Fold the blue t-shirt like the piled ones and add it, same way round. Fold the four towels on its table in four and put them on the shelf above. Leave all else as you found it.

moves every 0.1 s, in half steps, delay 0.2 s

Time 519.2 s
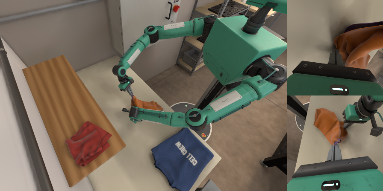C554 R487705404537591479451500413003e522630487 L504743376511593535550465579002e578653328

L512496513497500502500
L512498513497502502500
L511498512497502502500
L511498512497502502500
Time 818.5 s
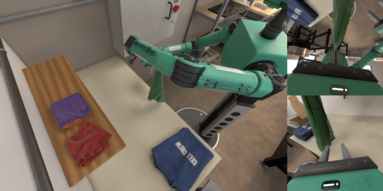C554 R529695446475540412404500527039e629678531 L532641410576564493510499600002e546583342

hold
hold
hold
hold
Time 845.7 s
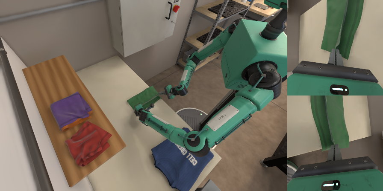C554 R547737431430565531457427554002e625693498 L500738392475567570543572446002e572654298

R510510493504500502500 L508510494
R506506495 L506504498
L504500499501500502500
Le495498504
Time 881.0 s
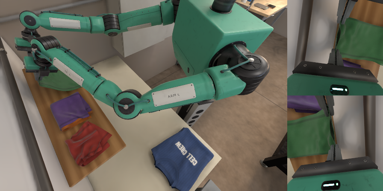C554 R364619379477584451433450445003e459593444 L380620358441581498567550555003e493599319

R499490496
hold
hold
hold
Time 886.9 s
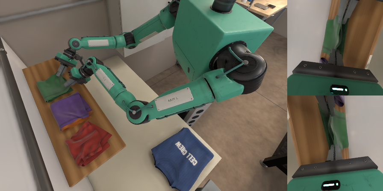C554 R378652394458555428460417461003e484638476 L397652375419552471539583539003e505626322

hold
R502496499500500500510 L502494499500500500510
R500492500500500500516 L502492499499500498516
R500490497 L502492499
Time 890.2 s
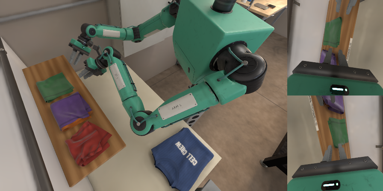C554 R399638408455560434452421462022e495638497 L422639381420557482548579539022e509630312

hold
hold
L503496498
hold
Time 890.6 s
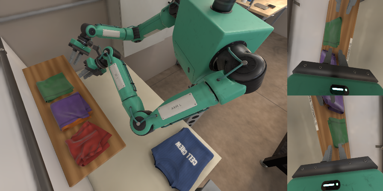C554 R400638408455560434452421461022e495638497 L422639381420557482548579539022e509630312

L503498498
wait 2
B496500505
B484500519
B469499536
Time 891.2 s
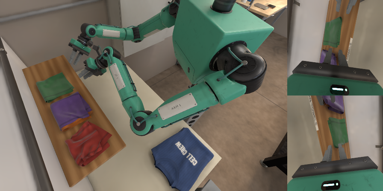C554 R400638407455560434452421461022e495638496 L422639380420557481547579539022e510630312

B459499548
B458499548
B467500537
B482500520
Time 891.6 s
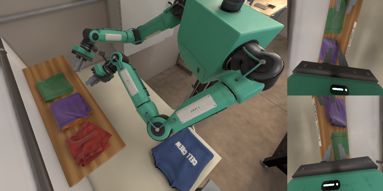C554 R416637388464560429458421456022e498638489 L441638364423557472542579545022e536630307

hold
hold
hold
hold
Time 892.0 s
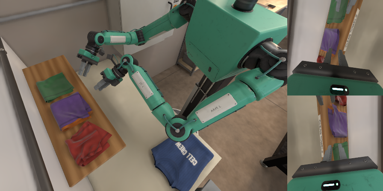C554 R418639383466560428458421454022e498638486 L445639360424557469541579546022e543630307

hold
hold
hold
hold
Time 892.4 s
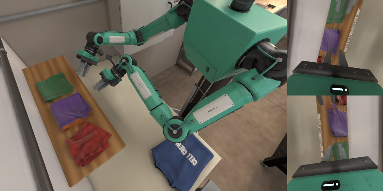C554 R420637384466560427459421454022e499638487 L447638360424557469540579546022e543630307

hold
R525500470500502500500 L524500468500502500500
R551500441500502500503 L546500437500506500503
R565500423499502498500 L553502420501506502500
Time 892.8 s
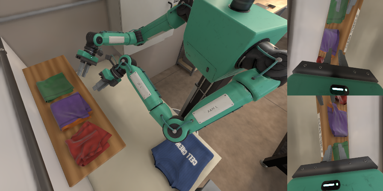C554 R420638382466560428458421455022e499639485 L446639359424557469541579546022e544631304

R561500424497504500500 L549502420501506502503
R555504429497504500500 L546506427500506500500
R552504433499504498503e510526446 L546506430500506500500e558496426
R555504433499504498500e509526441 L546504430500506500500
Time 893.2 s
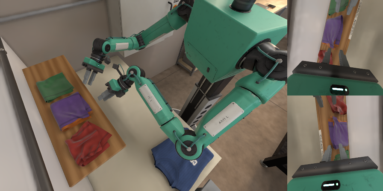C554 R433639366465559428457421456025e500644477 L457640342422557473543579544027e557633288

R557504429e511524440 L548504426500506500503
R557502429499502498500 L549504425500506500500
R556502430499504498503 L548504426500508500500
R554504431 L546506427500508500500
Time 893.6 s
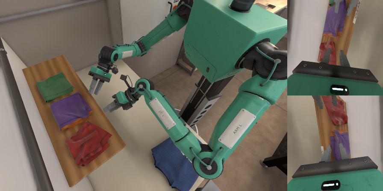C554 R442640353464559428455421458028e502648468 L466641329421557477545579542030e567632276

R556504430497504500500 L546504427500506500503
R554504431 L547504429500506500500
R553502437499502498500e522516438 L544504434500506500500
R534500461500502500500 L528502460
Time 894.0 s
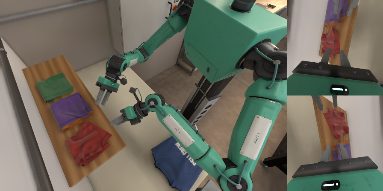C554 R455642336462559428453421460031e507653453 L477643311420557481547579540033e589627260

R512500489500502500503 L511500487
hold
hold
R501498504
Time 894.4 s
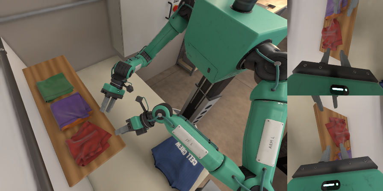C554 R460642330461559429452421461031e509654447 L480643305420557483548579539033e595625257

hold
hold
hold
hold
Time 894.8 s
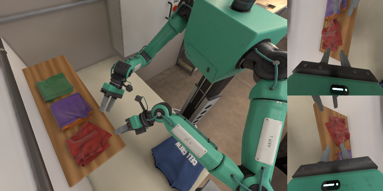C554 R459642331461559429452421461034e509654447 L480643306420557483548579539033e595625257

hold
hold
hold
R501498504 L502498506
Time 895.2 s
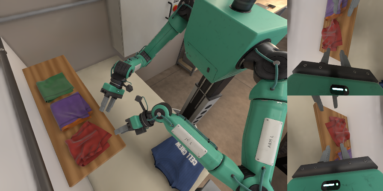C554 R459642331461559429452421461034e509654447 L480643306420557483548579539033e595625257

R500500507 L500498507
hold
hold
hold
hold
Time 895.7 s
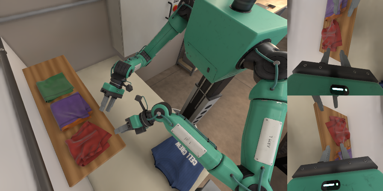C554 R459642331462559429452421461034e509654448 L480643306420557483548579539033e595625257

R501498487510502493493 L513500501498500504500
R499500471519502486486 L525500497496502508503
R501500464523504481500 L532502497494502509500
R503502466523504481494 L532502497494502509500
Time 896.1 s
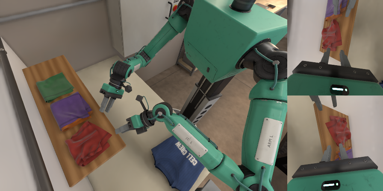C554 R459643328464565433448427456020e506652442 L482643306418555482546581538036e598625256

R504502468524504482500 L532504504494502509500
R503504470526504481495 L533506508493502510500
R506504471526504481500 L533508511493502510500
R506506471524504482500 L532510514494502509505e526504498
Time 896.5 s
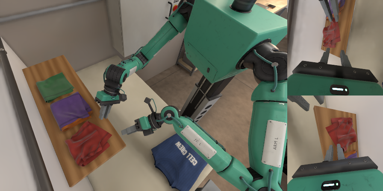C554 R459644321472581448438444446008e501644428 L489645306414548481541585533036e606627256

R506508471524506482500 L532512517493502510500
R507512473523504481492 L528514519491502514509
R510520473522504482500 L531526522491502514500
R510526476523504484500 L533534525489504515508
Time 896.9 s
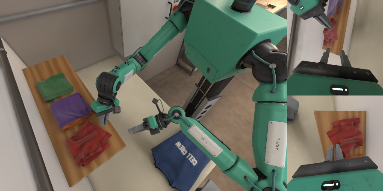C554 R460645315481591463430461440000e499637417 L495647308411541480535589529036e610628256

R511530477521504485500 L534540527489504515500
R510528480518504487500 L530538525492502513500
R506518488511502492500 L518524519496502508500
hold
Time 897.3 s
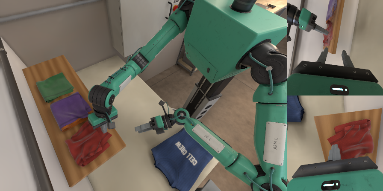C554 R463653308493598480424482437000e500627402 L502656313406529480525595521047e620635260

hold
hold
hold
hold
